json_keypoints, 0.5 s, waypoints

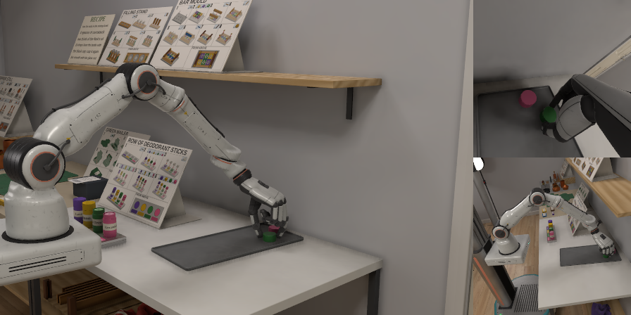R 801 0 31, 3 -3 -100, 69 -72 4, 23, tips 22 35 177, 22 98 178, 9 61 105, -14 57 94, -30 55 85. Base. Camera -337 -1416 626, 57 80 -19, 82 -58 1
{"arm": {"points": [797.9, 3.6, 151.1, 786.1, 15.8, 30.4, 816.0, -15.3, 32.0], "thumb": [21.6, 35.2, 176.9], "index": [21.6, 97.9, 178.4], "middle": [8.8, 61.4, 105.0], "ring": [-13.9, 57.1, 93.7], "little": [-30.2, 55.1, 84.7]}, "base": [0.0, 0.0, 0.000]}

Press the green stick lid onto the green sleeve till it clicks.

{"arm": {"points": [784.6, 14.0, 159.8, 778.8, 20.0, 39.4, 796.8, 1.4, 40.4], "thumb": [23.3, 55.7, 171.3], "index": [23.6, 76.8, 172.5], "middle": [8.9, 61.5, 96.4], "ring": [-13.8, 57.1, 86.0], "little": [-28.9, 57.1, 77.6]}, "base": [-0.1, 0.0, 0.000]}
